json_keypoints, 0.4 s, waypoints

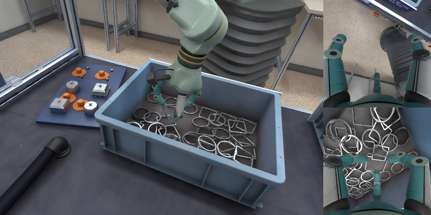R 276 -535 73, -10 -11 -99, -82 57 2, 50, tips 0 -33 135, 29 17 136, -28 16 135. L 481 108 377, 0 0 -100, 0 -100 0, 142, tips 0 82 147, 71 -41 147, -71 -41 147. Base. Camera 596 -815 443, -60 46 -65, 55 83 7
{"right": {"points": [288.2, -521.3, 191.2, 304.5, -554.7, 71.8, 246.9, -514.6, 73.4], "thumb": [0.0, -33.5, 135.2], "index": [29.4, 17.0, 136.2], "middle": [-27.8, 15.7, 134.9]}, "left": {"points": [481.6, 107.7, 497.4, 481.5, 26.8, 377.3, 481.2, 188.9, 377.5], "thumb": [0.0, 82.0, 146.6], "index": [71.1, -41.1, 146.5], "middle": [-71.1, -41.1, 146.5]}, "base": [0.0, 0.0, 0.000]}

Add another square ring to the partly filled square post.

{"right": {"points": [251.5, -547.0, 240.7, 266.8, -570.1, 120.7, 229.8, -528.8, 120.9], "thumb": [0.0, -19.5, 129.2], "index": [12.4, 5.0, 127.2], "middle": [-11.9, 7.1, 126.7]}, "left": {"points": [481.5, 107.6, 497.4, 481.4, 26.7, 377.4, 481.1, 188.8, 377.5]}}
